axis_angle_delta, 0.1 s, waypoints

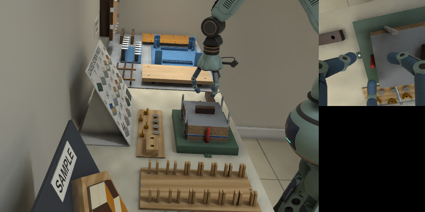R 400 -142 125, -4 0 -100, 54 84 -2, 58, tips 0 -37 147, 32 19 147, -32 19 147. Base. Camera 454 1325 671, 8 -91 -40, -99 -12 7

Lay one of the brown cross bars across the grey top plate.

position: -2.1 -16.4 -5.0; rotation: -0.03 -0.03 -1.00 42.5; gripper: 5.9; thumb: 0.0 -0.1 -0.1; index: 0.0 0.0 0.0; middle: 0.0 0.0 0.0
base: 0.0 0.0 0.0
